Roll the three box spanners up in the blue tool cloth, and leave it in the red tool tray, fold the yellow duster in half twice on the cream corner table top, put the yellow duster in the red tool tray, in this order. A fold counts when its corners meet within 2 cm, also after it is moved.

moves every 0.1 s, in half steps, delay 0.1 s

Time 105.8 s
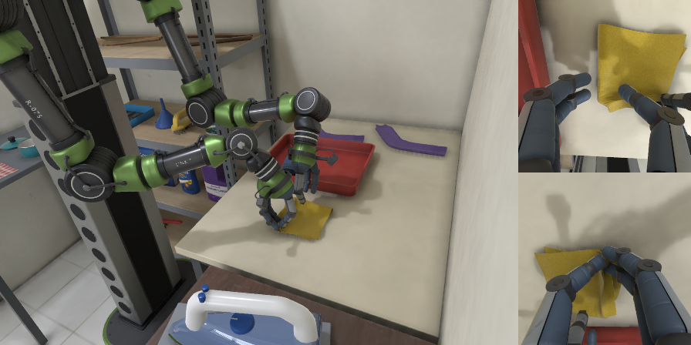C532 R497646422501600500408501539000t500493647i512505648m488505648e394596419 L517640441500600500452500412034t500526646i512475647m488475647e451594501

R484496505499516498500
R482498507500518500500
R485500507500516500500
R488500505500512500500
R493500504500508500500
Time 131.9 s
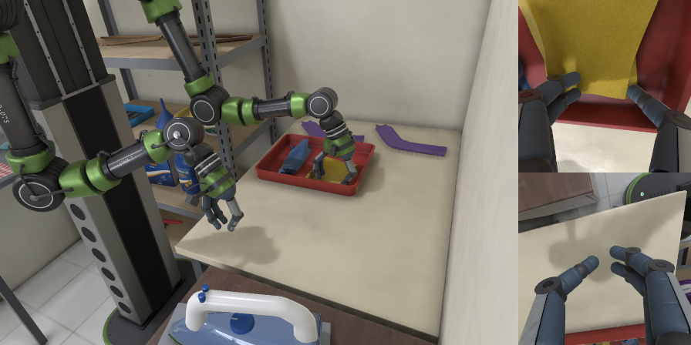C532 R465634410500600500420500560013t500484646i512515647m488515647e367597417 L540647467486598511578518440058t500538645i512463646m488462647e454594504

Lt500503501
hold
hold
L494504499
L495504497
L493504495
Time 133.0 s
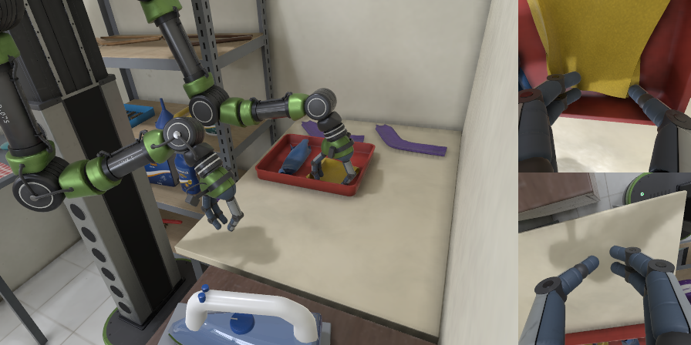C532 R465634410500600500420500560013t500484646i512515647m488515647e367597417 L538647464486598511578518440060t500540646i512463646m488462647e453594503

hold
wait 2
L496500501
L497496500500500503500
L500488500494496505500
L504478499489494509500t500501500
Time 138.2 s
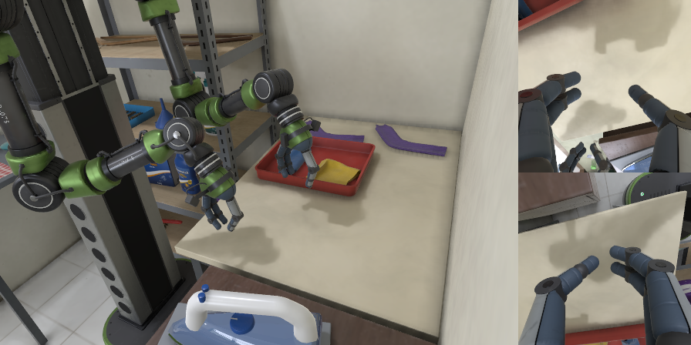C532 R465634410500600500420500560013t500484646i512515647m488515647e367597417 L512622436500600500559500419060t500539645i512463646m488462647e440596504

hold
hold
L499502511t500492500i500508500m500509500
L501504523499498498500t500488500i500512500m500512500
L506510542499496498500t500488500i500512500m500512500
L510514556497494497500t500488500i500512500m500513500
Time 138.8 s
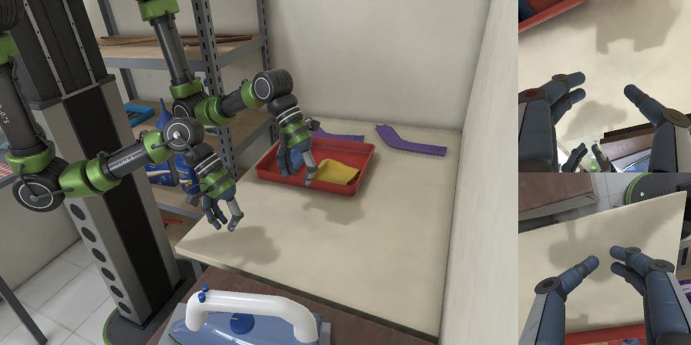C532 R465634410500600500420500560013t500484646i512515647m488515647e367597417 L512623438500600499559499420044t500531646i512470647m488470647e440597505

L510520569497492497500t500491500m500508500
L511520574499490496500t500496499i500503499m500504499
L511520574499490496500t500497500i500503500m500504500
L511522574497492497500t500498500m500502500
L512522575497492497500t500495499i500504499m500505499
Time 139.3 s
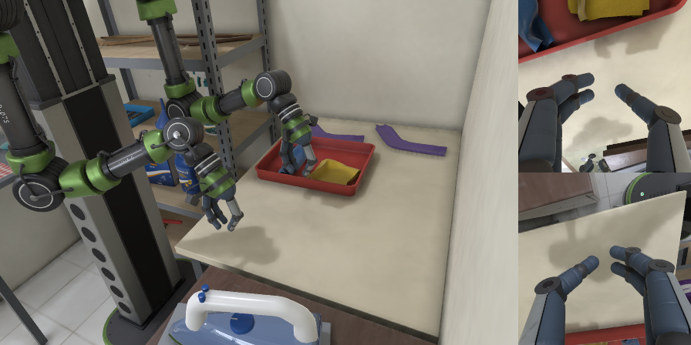C532 R465634410500600500420500560013t500484646i512515647m488515647e367597417 L515627453502600498564497423025t500521645i512479646m488480647e433597511

L511522576499492498500t500499500i500501500m500501500
L511520574499492498500t500497499i500502499m500504499
L510522566499492498500t500499501i500502501m500500501
L510526556499494498500t500499500i500501500m500502500
L508530545t500496499i500503499m500503499
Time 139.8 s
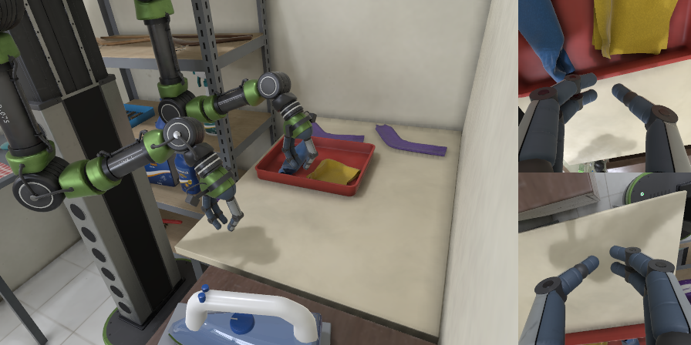C532 R465634410500600500420500560013t500484646i512515647m488515647e367597417 L517632469504600496569495427018t500518645i512482646m488484647e426597515

L507530533500498497500t500500501i500501500m500499500
L506532526m500499500
L504526517t500502501
L502518512
L501510507
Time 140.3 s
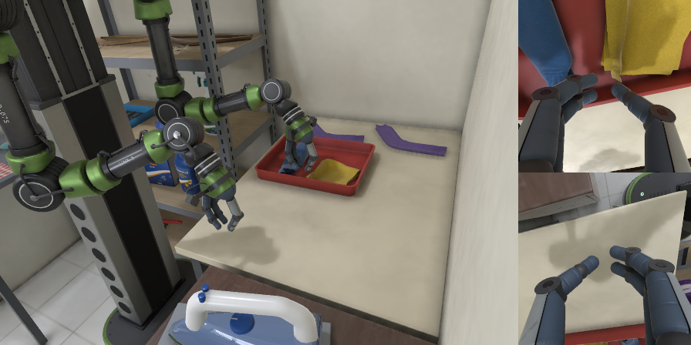C532 R465634410500600500420500560013t500484646i512515647m488515647e367597417 L519639475505600496570494428017t500518646i512483646m488484646e423597516

L500504503
hold
hold
L500504500t500499500
L500510500t500496498i500502499m500502499
L499522498t500498500i500502500m500501500
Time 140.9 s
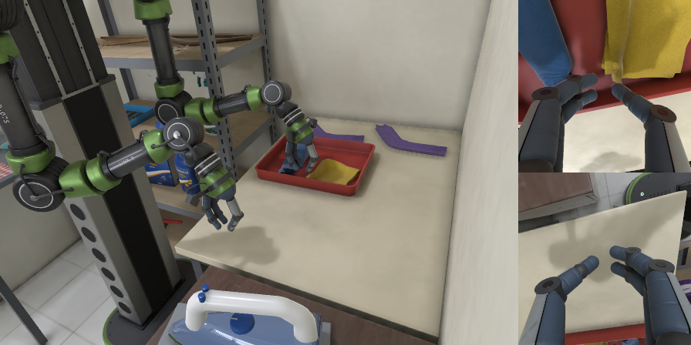C532 R465634410500600500420500560013t500484646i512515647m488515647e367597417 L520640476505600496569494428017t500518646i512483646m488484646e423597516

L499530498498500501500t500496499m500502500
L499532498t500494498i500505499m500505499
L500530500t500501500i500499500m500499500
L502524499t500503501i500499500m500499500
L500518497i500498501m500498501
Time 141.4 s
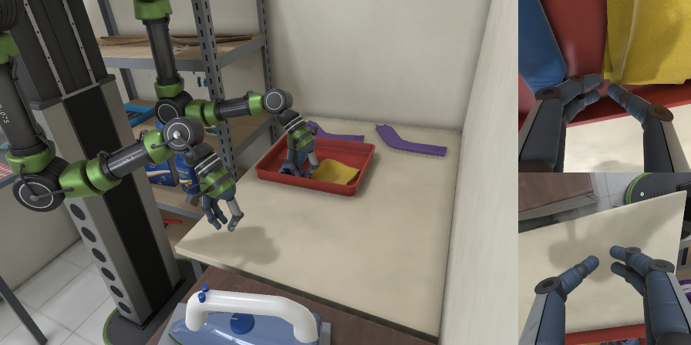C532 R465634410500600500420500560013t500484646i512515647m488515647e367597417 L520647475504600495569494428010t500513644i512486646m488486646e423597516

L499512498
Lt500498501i500503501m500503501
L497504503t500496500i500505500m500505500
L495502504i500505500m500505500
L494502505i500503499m500503499
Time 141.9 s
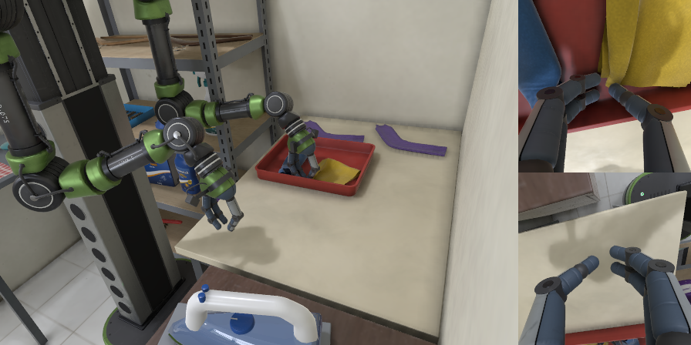C532 R465634410500600500420500560013t500484646i512515647m488515647e367597417 L520649475504600495569493428009t500513645i512487647m488488647e423597516

L492502506t500494498i500505498m500505498
Lt500490496i500508497m500507497
L494502505t500490496i500508497m500507497
hold
Lm500503499
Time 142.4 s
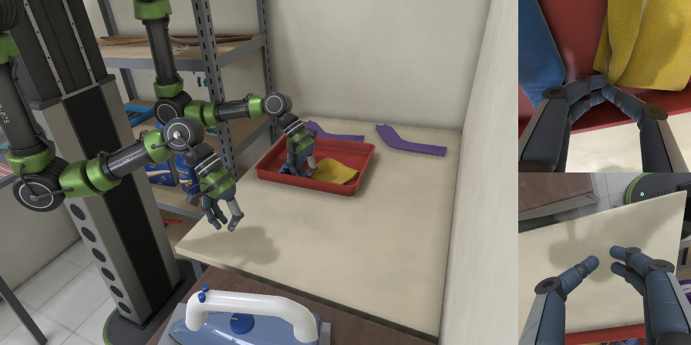C532 R465634410500600500420500560013t500484646i512515647m488515647e367597417 L519649476504600495570494428000t500505642i512495644m488495644e422597516

Lt500498500m500502500
Lt500499500i500501500
Lm500501500
Lt500500501
Lt500502501i500500501m500499501
Li500499501
L497498503t500504501i500496501m500497501
Lt500508502i500492501m500493501
L494498505t500509502i500491501m500491501
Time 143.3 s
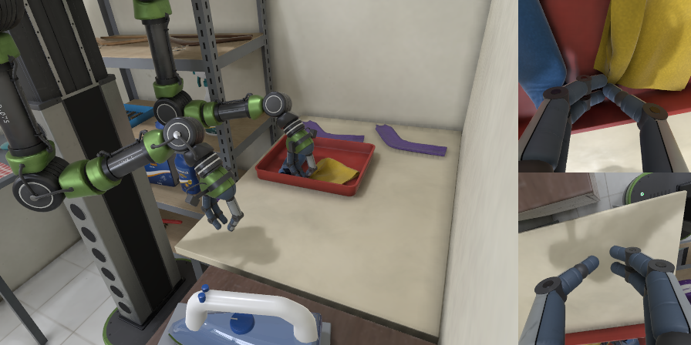C532 R465634410500600500420500560013t500484646i512515647m488515647e367597417 L519649476504600495569494428000t500507644i512494645m488493646e422597516

L494496505t500508502i500492502
L494496505t500507501i500496501
L495494504
L497486503502500499500t500501500
L497474500t500499500
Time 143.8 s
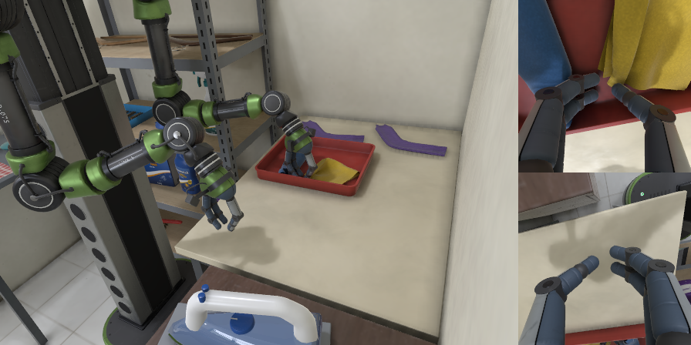C532 R465634410500600500420500560013t500484646i512515647m488515647e367597417 L518648477504600495570494428015t500518646i512485647m488485647e421597516

L497454500
L496438495
L493430485500502500500
L485432466501504502500t500505500i500494500m500494500
L472442438503508503500t500513500i500486500m500486500
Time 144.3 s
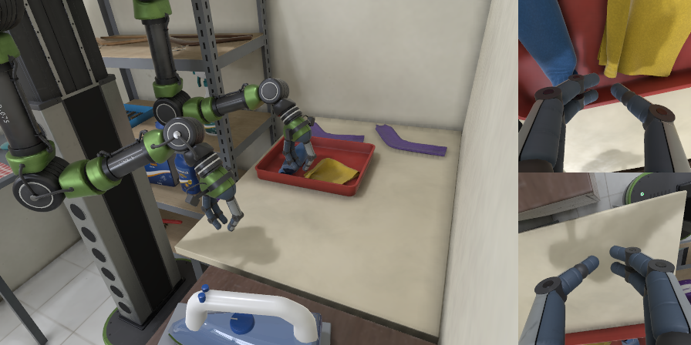C532 R465634410500600500420500560013t500484646i512515647m488515647e367597417 L518637475505600496569494428015t500517646i512485647m488485647e421597516

L460450414503510503500t500521500i500478500m500478500
L455458397503512503500t500518500
L451460393501512504500
L451464390502512506500
L455464397501512504500
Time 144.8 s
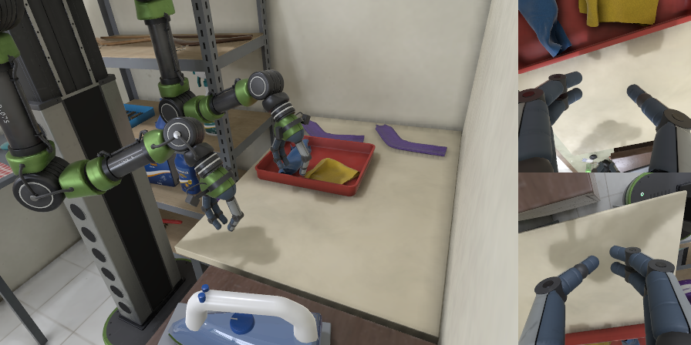C532 R465634410500600500420500560013t500484646i512515647m488515647e367597417 L509627456502600498563497423058t500538646i512464647m488463647e426597515

L463472417503510503500
L473480442501508502500
L483488467
L493494488498502501500
hold
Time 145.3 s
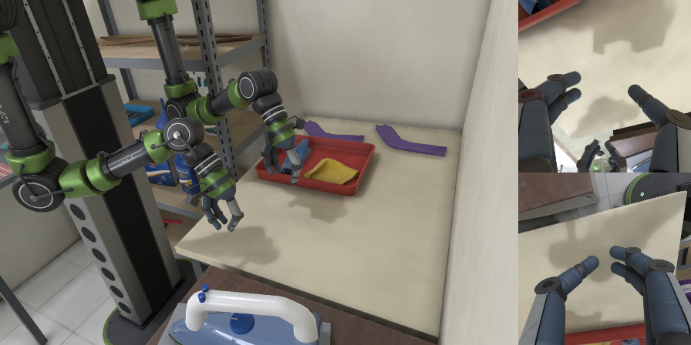C532 R465634410500600500420500560013t500484646i512515647m488515647e367597417 L503622441500600500558500419059t500539646i512463647m488462647e433597510

hold
L498500501
hold
hold
hold
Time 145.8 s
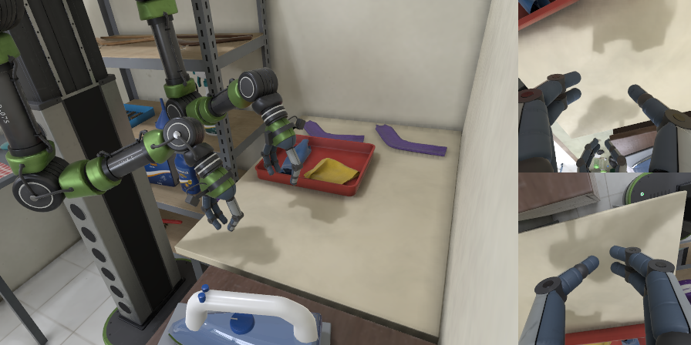C532 R465634410500600500420500560013t500484646i512515647m488515647e367597417 L503622441500600499558499419059t500539646i512463647m488462647e433597510

hold
L498498501
hold
hold
hold
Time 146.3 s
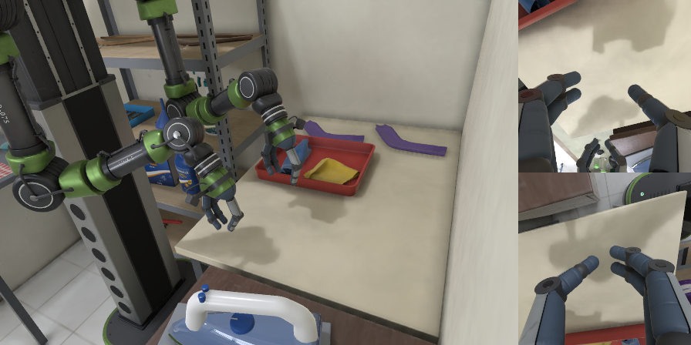C532 R465634410500600500420500560013t500484646i512515647m488515647e367597417 L503622441500600499558499419059t500539646i512463647m488462647e433597510

done
